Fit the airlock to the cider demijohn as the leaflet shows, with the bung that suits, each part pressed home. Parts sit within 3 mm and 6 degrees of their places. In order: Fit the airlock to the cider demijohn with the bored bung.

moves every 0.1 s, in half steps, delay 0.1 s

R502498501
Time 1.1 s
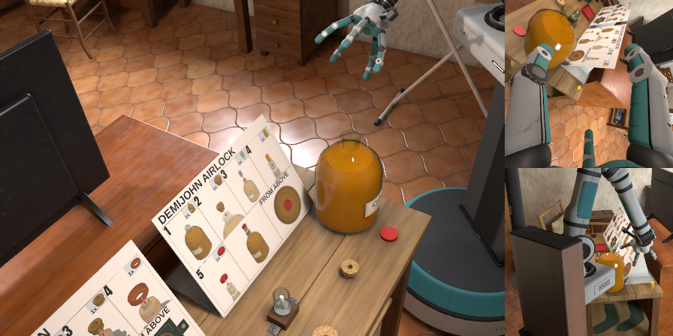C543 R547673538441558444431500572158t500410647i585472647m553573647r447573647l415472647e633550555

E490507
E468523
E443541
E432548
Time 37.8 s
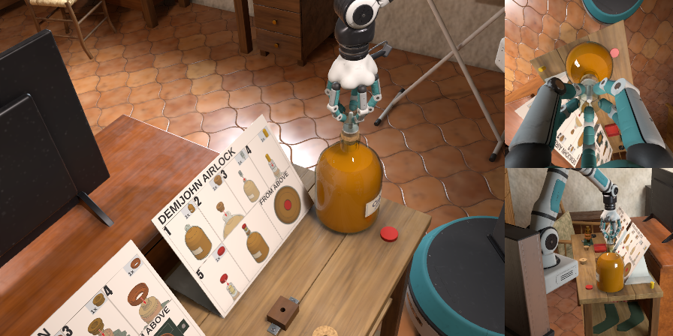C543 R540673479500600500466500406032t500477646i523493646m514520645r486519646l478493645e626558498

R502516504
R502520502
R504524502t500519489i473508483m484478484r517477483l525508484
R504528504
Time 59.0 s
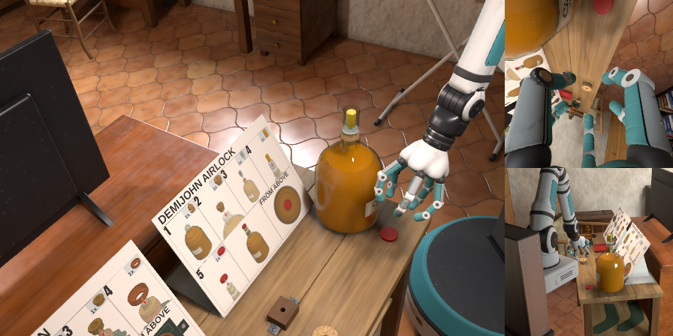C543 R562708436458586472526482405074t500455646i543486647m527536647r474536647l457486646e627562480

R512562496523494473500
R512562502521494471500
R512562508521496471500
R511562520521500471500
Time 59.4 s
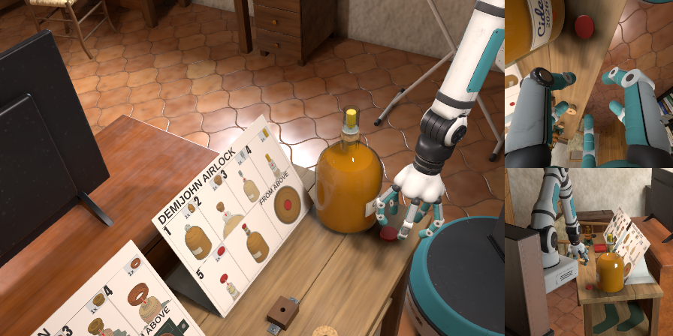C543 R565723435479597485528491404074t500455646i543486647m527536647r474536647l457486646e619571473

R509562532521504473500
R505560542515506478500
R503552542510506484500
R501540530506504490500
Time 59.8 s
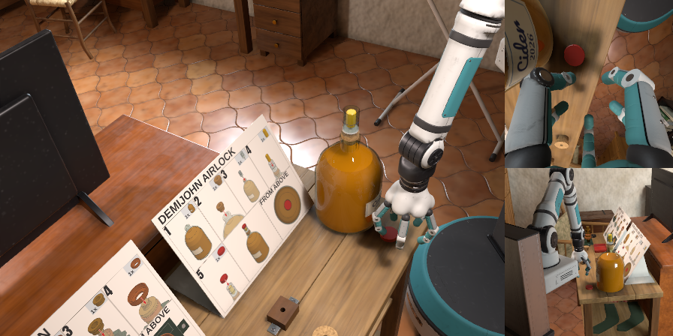C543 R567737443497600498525499403074t500455646i543486647m527536647r474536647l457486646e609582469

R502528516
R500514508500502500500
R502504504
hold
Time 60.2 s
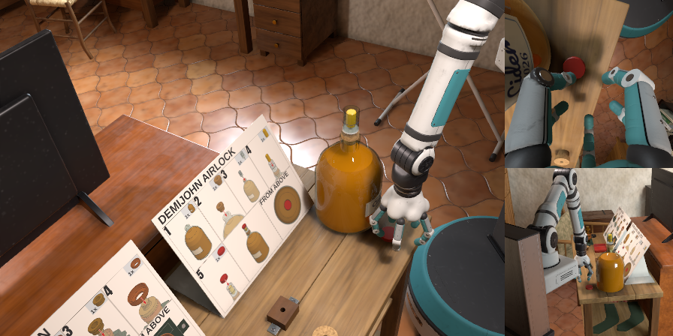C543 R567742446500600500523500403074t500455646i543486647m527536647r474536647l457486646e604587468

hold
R502512498500504500500
R500528496500508500500
R500538498
R500538500
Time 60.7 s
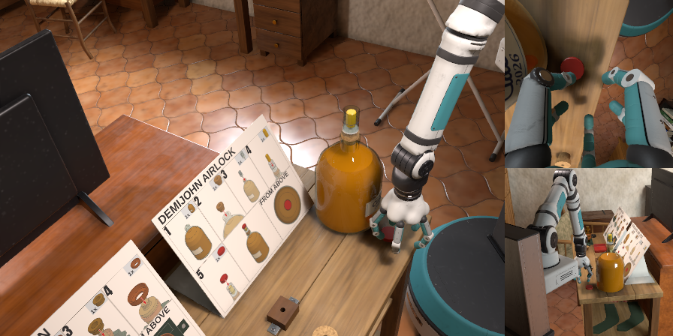C543 R567745445500600500520500402074t500455646i543486647m527536647r474536647l457486646e603590467

R502532502
R502522502
R504512502
R506504500
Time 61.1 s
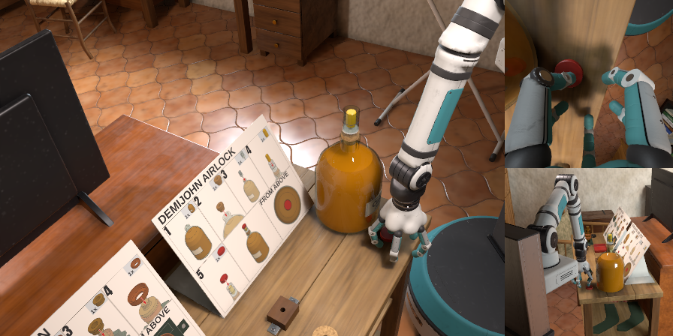C543 R567752445500600500519500402074t500455646i543486647m527536647r474536647l457486646e601596465

R510502494
R516502490
R520502487
R522502487t500501501
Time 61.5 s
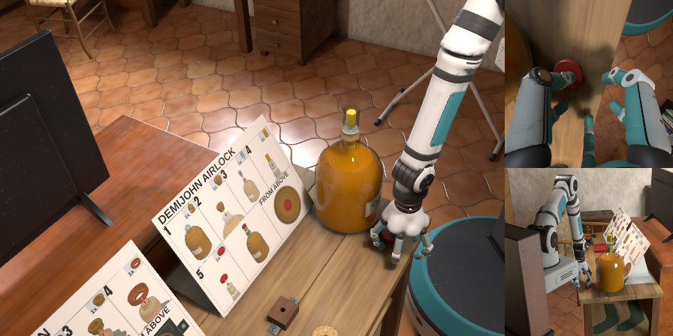C543 R569753444500600501520501402075t500454646i543486647m527536647r474536647l457486646e601596464

R518502488t500502501
R514502492
R510494496t500503500
R506486502
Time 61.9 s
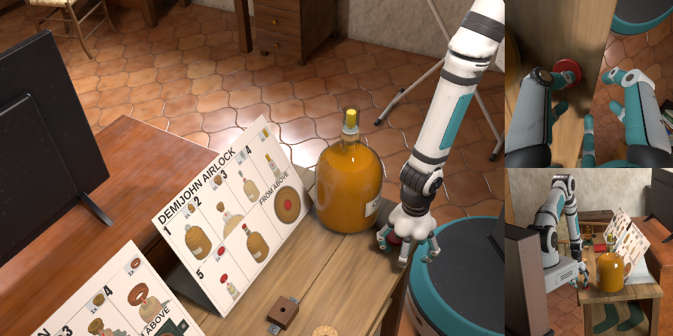C543 R572753441500600501520501402075t500453647i543486647m527536647r474536647l457486646e603595462

R497478524
R491476546t500500499
R489482556t500499500
R489488552t500499500
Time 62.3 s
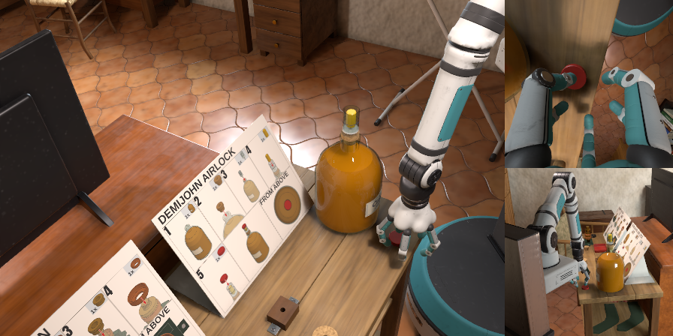C543 R571749445500600500520500402073t500456647i543486647m527536647r474536647l457486646e603592466

R493494534
hold
R502498502
hold
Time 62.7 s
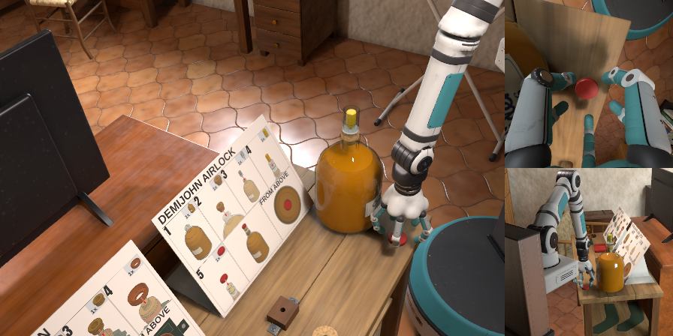C543 R569748452500600500519500402074t500455647i543486647m527536647r474536647l457486646e601590470

R502500502t500502500i498500500m498498500r501499500l501500500
R498516506500502502500t500506500i494501500m496495500r503496500l505501500
R496532508500504502500t500509500i491503500m494493500r505493500l508502500
R498532506t500510500i490503500m494491500r506491500l510503500
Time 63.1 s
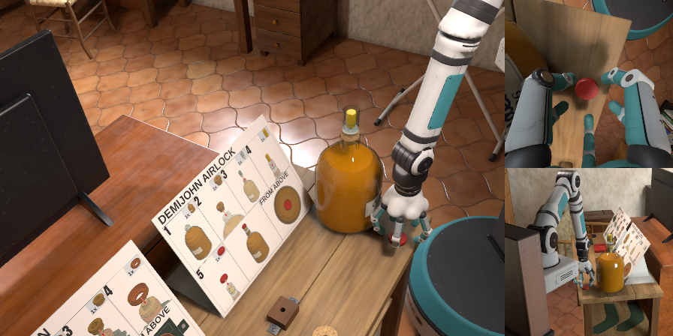C543 R569749453500600500519500402070t500457647i541486647m525534647r474535647l458486646e601591470

R500522504t500511500i489504500m493491500r507491500l511504500
R502512502t500506500i490503500m497495500r507491500l511504500
R502506502t500506500i494502500m496495500r503496500l505502500
Rt500504500i496501500m497496500r503496500l505502500
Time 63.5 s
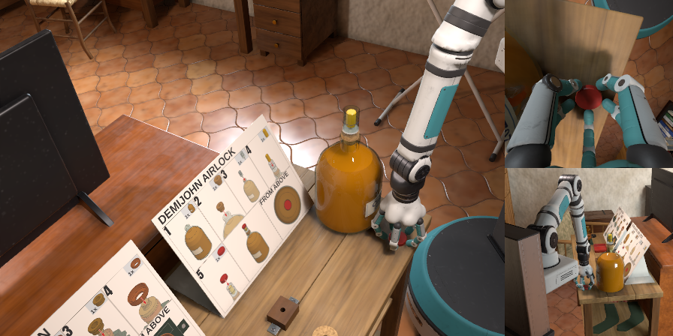C543 R569755453500600500518500402046t500470647i529490647m518525647r482525647l470490647e598596469

Rt500503499i495502498m497496498r503496498l504501498
Rt500507496i489504495m494491495r506491495l510503495
Rt500510495i485505493m491488493r509487493l514504493
hold
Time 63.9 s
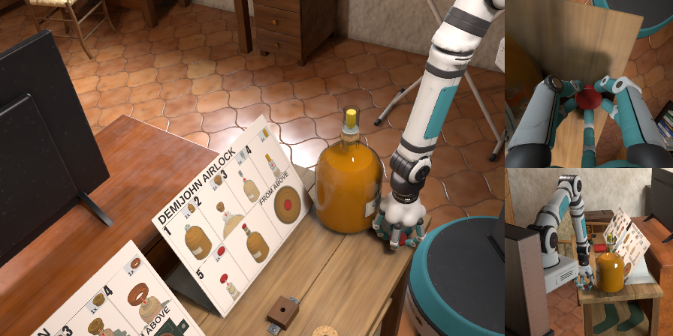C543 R569755453500600500518500402040t500472646i527491647m516523646r484523646l473491646e598596469

Rt500510496i485505493m492488494r509487493l513505494
R500496502
R500482500
R500462496498498502500
R500438482494496508500
R499422468492494516500
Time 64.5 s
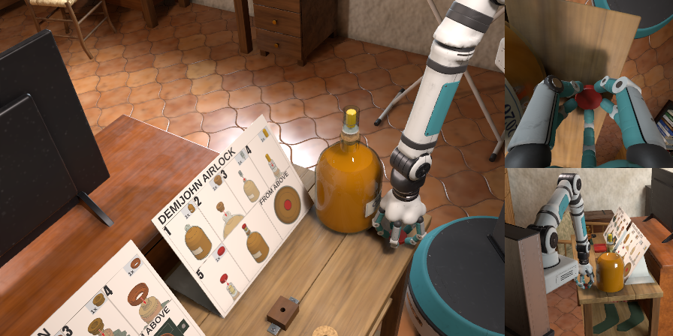C543 R569752453499600500518500402040t500472646i526491646m516523646r484523646l473491646e600593470

R497420464485492524500
R495424468481494530500
R493430476481496532500
R493434480479496531500
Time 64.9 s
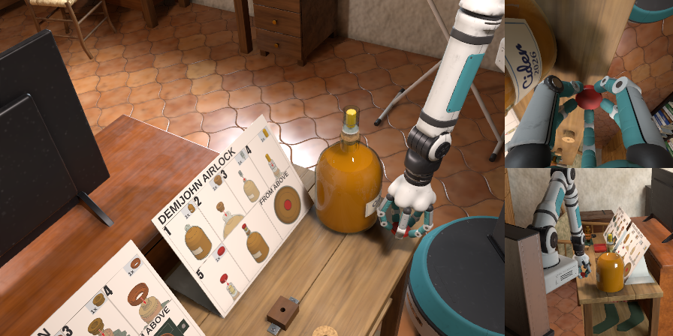C543 R567735445483598490524494403040t500472646i526491646m516523646r484523646l473491646e610579471

R492436484479498531500
R490432486479500531500
R486424492479500531500
R484414496479500529500
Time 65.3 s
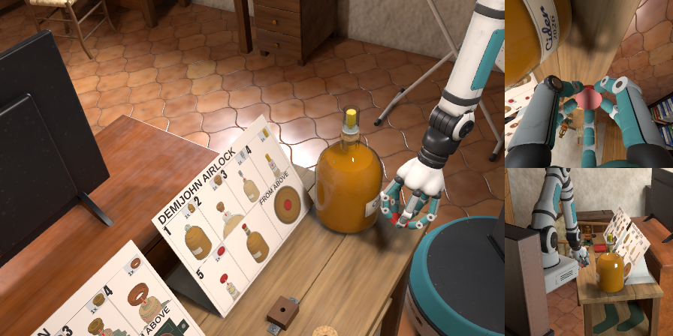C543 R564721440461589475527485405040t500472646i526491646m516523646r484523646l473491646e618569475

R480404503485502522500
R476396511492506512500
R473394521496508506500
R471396529500508502500
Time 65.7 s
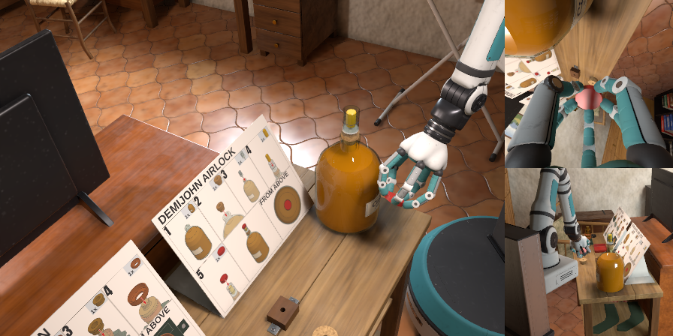C543 R559700440447578467528480406040t500472646i526491646m516523646r484523646l473491646e630559484

R471398539504510494500
R469404545508512488500
R469414547511512480500
R473426547513512470500
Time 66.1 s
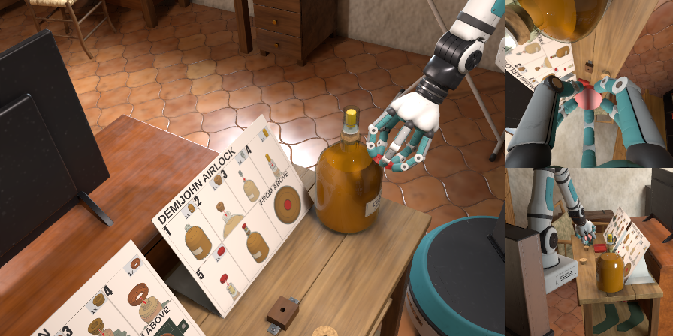C543 R553679448447580473521481404040t500472646i526491646m516523646r484523646l473491646e645551495

R475436545515510466500
R477446543517510466500
R477450543515510464500r508487493
R477454545515512464500
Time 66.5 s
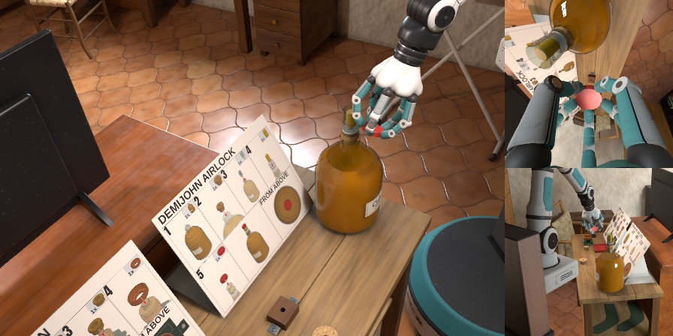C543 R548665457465592485510488401040t500472646i526491646m516523646r484523646l473491646e648550499

R477456549513512464500
R477456555511512466500
R476460559509512472500
R479466557507512478500
